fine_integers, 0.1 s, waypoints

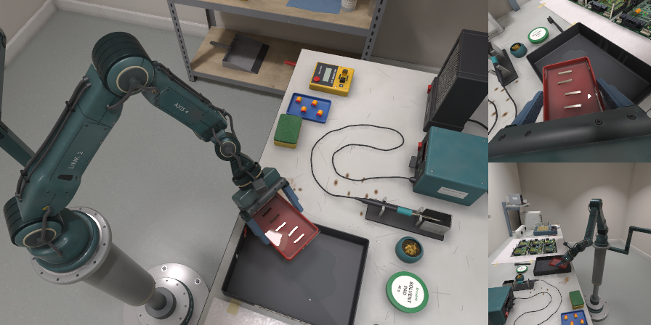R 447 -164 88, 22 -71 -67, -95 -30 0, 99. Camera 286 -428 892, 17 48 -86, 90 -43 -7
44742,-16399,8789,20171,-14717,8989,9921

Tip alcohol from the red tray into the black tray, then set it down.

46854,-13070,8793,20227,-14725,8844,9556
